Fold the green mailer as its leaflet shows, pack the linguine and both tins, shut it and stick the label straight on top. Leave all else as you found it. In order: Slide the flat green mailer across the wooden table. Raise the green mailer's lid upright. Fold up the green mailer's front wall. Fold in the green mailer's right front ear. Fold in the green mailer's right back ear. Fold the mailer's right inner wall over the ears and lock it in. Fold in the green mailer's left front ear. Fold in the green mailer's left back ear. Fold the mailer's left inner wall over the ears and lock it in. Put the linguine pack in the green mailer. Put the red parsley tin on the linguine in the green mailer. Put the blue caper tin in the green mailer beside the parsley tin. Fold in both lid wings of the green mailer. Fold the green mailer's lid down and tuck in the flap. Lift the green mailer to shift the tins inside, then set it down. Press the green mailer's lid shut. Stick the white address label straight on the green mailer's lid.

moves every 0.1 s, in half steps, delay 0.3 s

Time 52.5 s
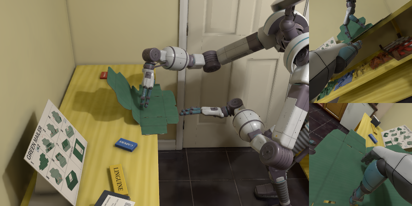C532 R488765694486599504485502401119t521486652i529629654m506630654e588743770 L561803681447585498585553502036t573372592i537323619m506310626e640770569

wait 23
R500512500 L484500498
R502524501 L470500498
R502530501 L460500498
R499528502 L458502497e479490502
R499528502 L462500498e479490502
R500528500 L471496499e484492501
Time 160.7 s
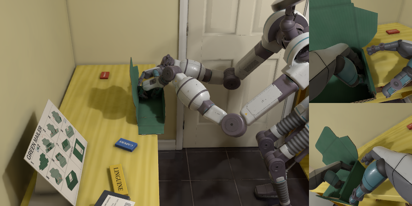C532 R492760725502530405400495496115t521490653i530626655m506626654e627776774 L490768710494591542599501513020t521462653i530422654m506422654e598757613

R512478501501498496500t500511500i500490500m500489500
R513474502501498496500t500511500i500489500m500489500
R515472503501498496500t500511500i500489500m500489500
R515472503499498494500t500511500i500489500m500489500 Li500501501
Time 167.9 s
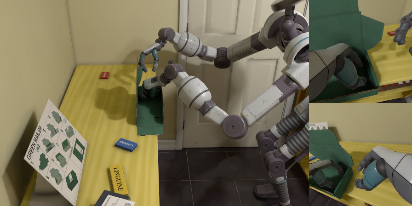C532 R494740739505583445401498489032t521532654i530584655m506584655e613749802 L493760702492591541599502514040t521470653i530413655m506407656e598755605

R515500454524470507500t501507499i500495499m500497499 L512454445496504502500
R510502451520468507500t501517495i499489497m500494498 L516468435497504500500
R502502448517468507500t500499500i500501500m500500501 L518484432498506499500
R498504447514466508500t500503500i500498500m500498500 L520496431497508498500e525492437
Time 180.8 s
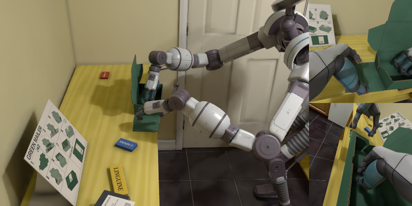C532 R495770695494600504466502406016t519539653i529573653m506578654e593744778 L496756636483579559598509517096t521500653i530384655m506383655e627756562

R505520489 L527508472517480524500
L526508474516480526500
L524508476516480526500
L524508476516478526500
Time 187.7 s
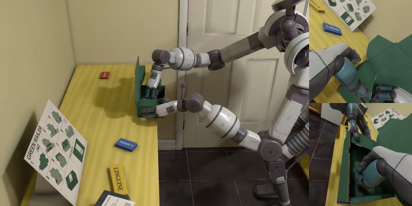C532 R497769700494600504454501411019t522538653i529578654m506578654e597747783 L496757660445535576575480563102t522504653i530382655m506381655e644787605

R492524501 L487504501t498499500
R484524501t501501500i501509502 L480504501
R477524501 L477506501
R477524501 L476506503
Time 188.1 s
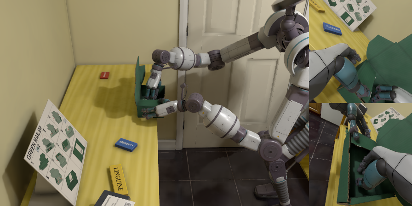C532 R497769700494600504455500411021t520536654i530577655m506578654e597747783 L495757660445535576575480563101t521503653i530382655m506381655e643787605

R477524501i500510502 L476504503
R479518502503504500500t500501500 L476504503t499498500
R483490500501512498500 Lt500498500
R488458499500522497500 L492504501
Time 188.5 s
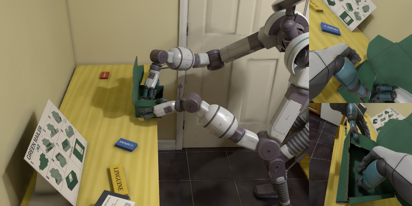C532 R493769700494600503455500411020t521537654i530577655m506578654e595745781 L491757660446535576575480563101t520503653i530382655m506381655e640786606

R495440494496530499500i500502500
R499442494494534501500i499494498
R502456494493536500500i499492498
R499458494493538500500
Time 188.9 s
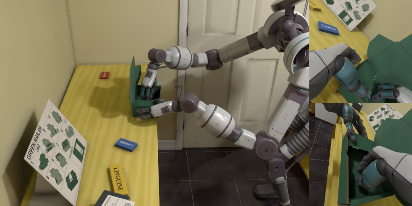C532 R490764700496600503445500417024t521538654i530587657m506578654e593744780 L489758660446535576575479563100t521502653i530382655m506381655e638785607

R497462493493538500500 Lt499500501
R497460493493536500500
R498466489490534500500 Lt499500500
R496472485490536500500
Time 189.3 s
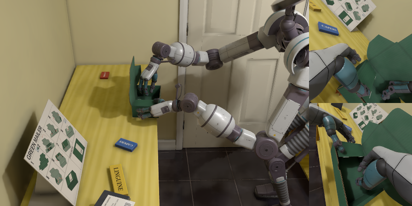C532 R490754699496600498424496435021t521538654i529579655m506578654e594745780 L489757660445535576575480563099t522501653i530382655m506381655e639785607

R494484481489536502500
R493490478490536503500 Lt499501500
R493498475489534505500e503518475
R491500471489534505500
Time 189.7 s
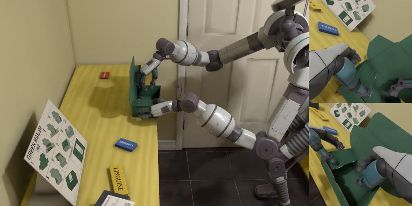C532 R489747696495600492410492458020t521538654i529579655m506578654e594747776 L489757660445535576575480563100t522502653i530382655m506381655e639785607

R491502471488534504500 Lt498500500
R491502467488534504500
R490504459487534505500
R490506449487530505500 Lt498500499
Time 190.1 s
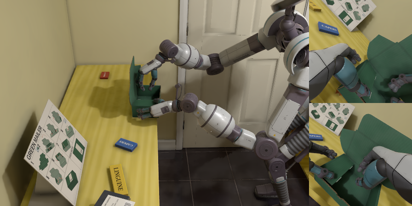C532 R487746690489598485402487483020t521538654i529579655m506578654e594751769 L489757660445535576575480563101t522503654i530382655m506381655e639785607

R491508447488520504500
R493510451492508501500
R496508470
R498504489497500500500
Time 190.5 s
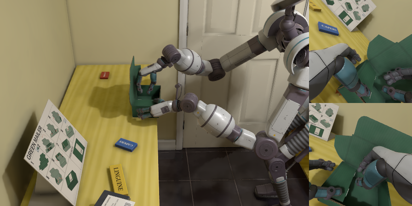C532 R484747680482596477402484509020t521538654i529579655m506578654e595755758 L489757660445535576575480563100t522503653i530382655m506381655e639785607

Lt498499500
hold
R500502500
R499514502
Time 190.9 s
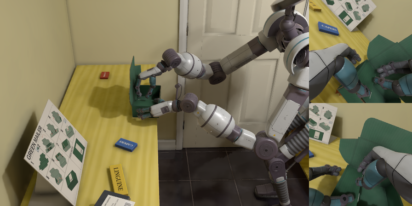C532 R484747676482595475402484510020t521538654i529579655m506578654e595756755 L489757660445535576575480563101t522503653i530382655m506381655e639785607

R498526503
R498532503502502501500e509508509
R498528503 L499500494
R499518502 L498488462t497499501e500490466
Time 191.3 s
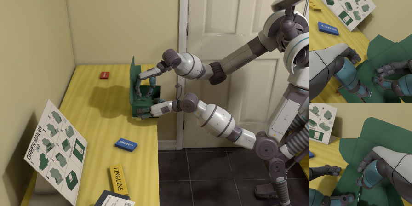C532 R483749676482595475402484510020t521538654i529579655m506578654e596757755 L489757660445535576575480563100t522502653i530382655m506381655e639785607

L494476425t500500501e498480437
L493482409500506503500t501500501e500474420
L491500423499514504500t502500500e505472413
L491512457500522507500e501468415
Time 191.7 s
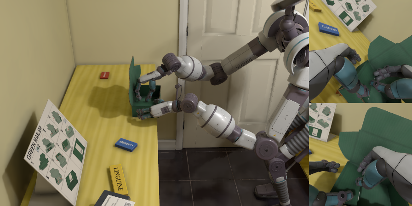C532 R483754677481595476402483511020t521538654i529579655m506578654e597758756 L489756655445535576575480563100t519502653i530382655m506381655e638783601

L490514490500530510500
R499502502 L490518508499534512500
Rt500499500 L490516510499536512500
Rt500499499 L490518510499536512500
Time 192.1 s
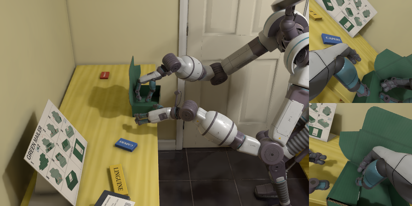C532 R483754676481595476402483511020t521538653i529579655m506578654e597758756 L487756643453533582583483554100t521502654i530382655m506381655e638777583

L489516512499534512500
Rt500498500 L489518512499534512500
L488518514499536512500
L488516516499536512500
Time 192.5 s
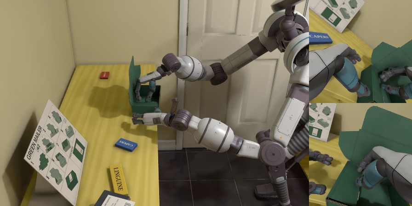C532 R483754676481595476402483511020t522538653i529579655m506578654e597758756 L486759645473531591595492531100t521502653i530382655m506381655e632766571

L489512522501534513500
L493508527500524510500
R501504498498500499500t499499501 L496506529499514504500
R505514496495500494500 L499502519499506502500
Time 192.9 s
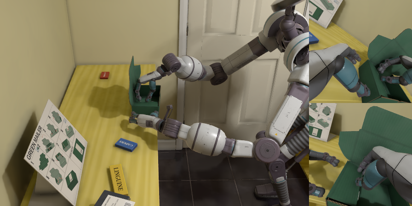C532 R483754676481595476402483511020t522538653i529579655m506578654e597758756 L484762649497529596600502503100t521502653i530382655m506381655e623764576

R507524493490502490500e503500510
R509530491488504489500e499494522
R510530490488502489500t500497500e501498513
R508532486488502489500
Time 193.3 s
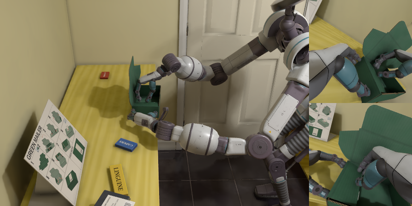C532 R484757675484595472402487512019t521539653i529579655m506578654e598759757 L484763653503530595600504496100t521502653i530382655m506381655e620764580

R504530483487504491500
R502528480486504492500 Li499500500
R501524478487502494500e504504498 L500500503
R501518478492502494500t501500500e493492510 L500500507
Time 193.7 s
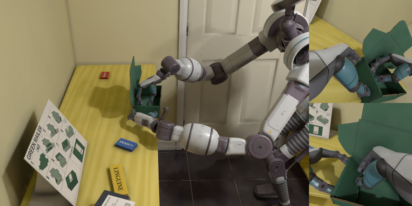C532 R486762673490593465401495515020t521539653i529579655m506578654e599760757 L484763653503530595600504496100t521502653i530382655m506381655e620764579

R499508480t501501500i501499500e489486509 L501502513
R499504480e492492497 L501502516
R500504473500498500500e495496487 L502502518
R499506470t501502500 L502504518t502499500i502499500
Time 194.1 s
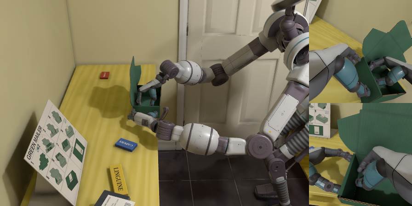C532 R486766669493591459401500517022t521536653i529578655m506578654e598759758 L484763653502530595600504496101t521503653i529382655m506381655e620764579

R501506471 L502504518
R499504480t500501500 Lt502499500
R502502484 L501502516t503499500i502500500
Ri502499499 Li502501500
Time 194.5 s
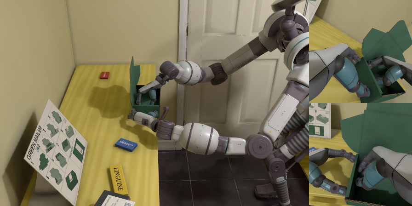C532 R486766666493591459402500518020t521538653i529578655m506578654e597758755 L484763654502530596600504497101t520503653i529381655m506381655e620764580

Rt501499500
R500502486 L500502517i503501500
R487502481i502498500 L488502511500502500500t504499501
R471502475 L472502505i503501501
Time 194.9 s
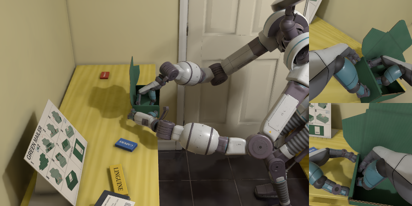C532 R485766665493591459402500518020t521538653i529579654m506578654e597758755 L484763654501530596600504497101t520503653i529381654m506381655e620764580

R456504469497494500500 L455502498500500500500t504498501i503502501
R446504462i502498500 L446500494
R437506458499494502500t501500501 L436500489500500500500
R431506456i503499501 L432500489e438460529
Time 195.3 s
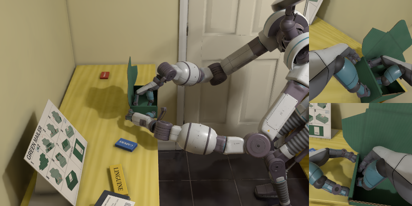C532 R480766663493591459402500517020t521537653i529578654m506578654e594756751 L478763652501529596600504498101t521503653i530381654m506381655e616762582

R434506458 L434500490499500502500
R441506459499494502500 L439500493497498500500
R452504464e471458458 L450500499t503497501i502501501
R463504469t500500499i502501500 L461500504
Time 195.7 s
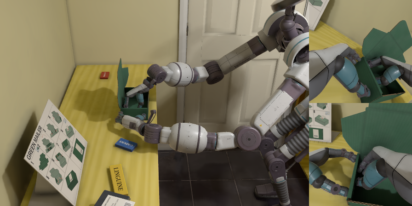C532 R466767658494591459401500516020t522537654i530577654m506578654e587748741 L465763646500529596600504499101t521503653i530382654m506381655e604754588

R481504475i501501500 L479500509
Ri501501500 Lt504497500
Rt499500500i501501501 Lt501497500i500502500
R500500500500500500500 L500500500500500500500t500494501i500504501m500502500
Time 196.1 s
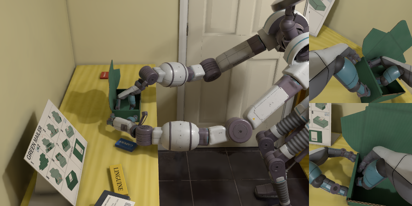C532 R457768654494591459401500515020t522538653i531577654m506578654e582741735 L456763643499529596600504500101t521503654i530382655m506381655e596748592

Lt500490502i500508501m500504500
Lt500491501
Ri500501500
Lt501496500
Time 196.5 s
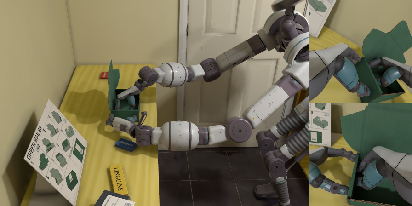C532 R457768654493591459401500516020t521538653i531578655m506578654e582741735 L456763642498529596600504501095t521498654i530384655m506383655e597748592

Li500503500
R500502493500498500500i499503500 L501500508t501502500i500501500m500499500
R503508485497496500500 L503500520500502500500t500504500i500499500m500498500
R503510485 L501500516t501505499
R503510492498496499500t501500500i501503501 L499502504t501506499i501499500
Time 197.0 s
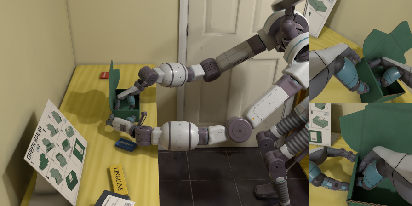C532 R457768654493591459401500515020t521538653i531577655m506578654e582741735 L456763642498529596600504501087t521493654i530386655m506385655e597748592

R502510494i501503501 L499502494500502500500i502499500m500499500
L502498487500500500500t501504500
L505494479500498500500i501499500
Ri501502501 L507492476500496500500t500503500i501498500m500499500
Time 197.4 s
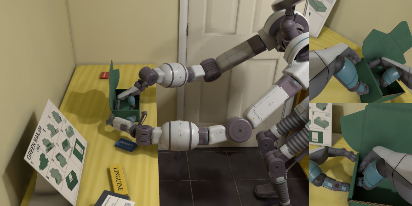C532 R457768654494591458401499514020t521538653i529578654m506578654e583741735 L456763642498529596600504501093t520497654i529385655m506383655e597748592

L504496481i500498500
L501500491
Rm499501501 L498500499500500500500
hold
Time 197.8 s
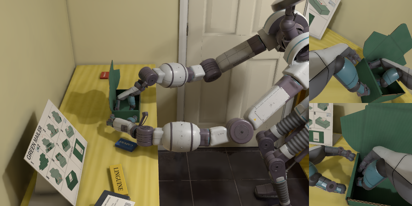C532 R458768653494590458401499513020t521538653i530579655m506578654e583741735 L458761638496530595600504503098t521501654i530383655m506383655e599749589

hold
Ri500501500m499501502
Rm500502502
hold
L500500500
hold
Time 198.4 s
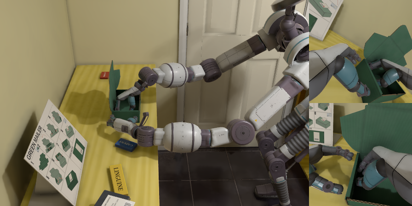C532 R458768653494591458401499513020t521538653i530579655m506577654e582741735 L458761638496530595600504503099t521502654i530382655m506382655e599749589

Ri500500499
Ri500499500m499503502
Ri500499500 L500500500t501500500i500501500m500502500
L506492502498502499500t501496500i500504500m500505500
Rm500504502 L512482504500502497500t500493500i500508500m500508500
L518472503499504494500t500490500i500510500m500510500
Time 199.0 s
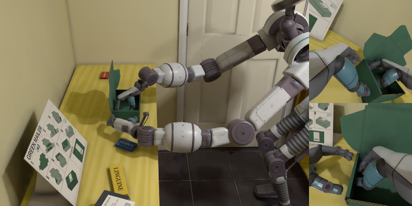C532 R458768653494591458401499513020t521538653i530579655m506577654e582741735 L458761638496530595600504503099t521502654i530382655m506383655e599749588

Ri500499500 L522466503499504494500t500490500i500511500m500511500
L525458506499506494500t500490500i500511500m500512500
Rm499505502 L527458510500506493500t500491500i500511500m500512500
L525458513500506493500t500491500i500511500m500505500e506488470
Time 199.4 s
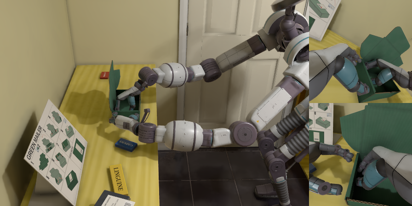C532 R458768653494591458401500513020t521538653i530579655m506577654e582741735 L463754639500531595600501500076t522491654i530394655m506395655e602749584

Ri500499499 L522466518499506494500t500491500i500505500m500505500
L513478524t500499500i500501500m500501500
L505494531501502498500t500495499i500506499m500506499
Ri500499500m500505502 L501502530501502498500t500500499i500502500m500502500
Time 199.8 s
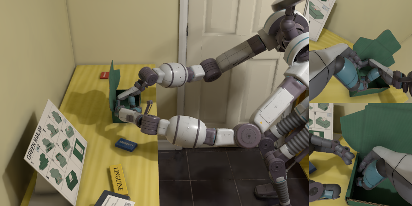C532 R458768653494591458401500513020t521538653i530578655m506578654e582741735 L468745642505531595600496496055t521480654i530405655m506404655e604747578

L498508523m500501500
R499510502 L496520512t500491499i500504499m500502499
L498534503t500498501i500499500m500499500
L498530499
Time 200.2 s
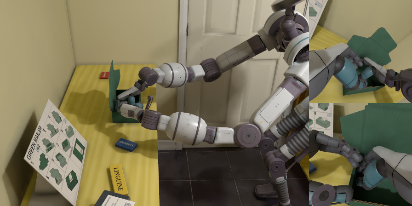C532 R458768653494591458401500513019t521538653i530578654m506578654e582741735 L469745647506531595600496496051t522479653i530408655m506407655e604748580

Rm499506502 L498520499t500503501m500499501
L498520499
L497524500m499498501
L497528500
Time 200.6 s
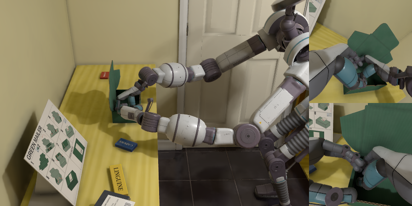C532 R458768653494591458401500513020t521538653i530578654m506578654e582741735 L469750648505531595600496495049t521477654i530407655m507408654e604750581

Rm500504502 L497530500
L498530499
Lm496497501
Ri500501500m500503502 L497526500m495497501
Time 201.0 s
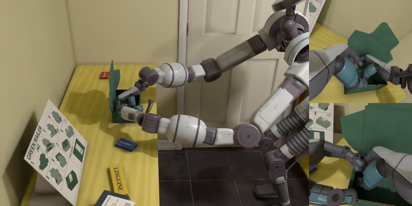C532 R458768653494590458401500513020t521538653i530578654m506579654e582741735 L469751648505531595600498496049t521477654i530407655m509408654e604751582

hold
L496520499m494497501
L495494497
Rm499502501 L492470490495500494500
L479460463482502497500m496497500
